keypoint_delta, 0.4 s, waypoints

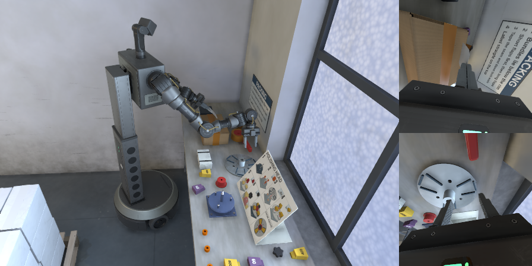R 384 1067 1408, 7 94 -33, 98 0 22, 60. L 102 977 1731, 79 60 13, 60 -80 10, 0. Base. Camera 1186, 3 57 82, 100 -4 0

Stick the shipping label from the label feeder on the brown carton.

R500500500 L501527502500500498500500498 B500500500
